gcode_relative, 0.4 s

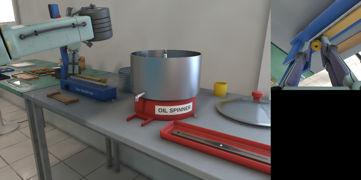R 700 268 864, -9 7 -99, -63 -77 0, 23. Base. Camera 146 -601 1048, 73 63 -29, 65 -76 -2

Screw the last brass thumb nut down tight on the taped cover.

G91 G1 X-0.3 Y-0.9 Z0.4 A0.1 B-0.3 C-47.0 S0.5
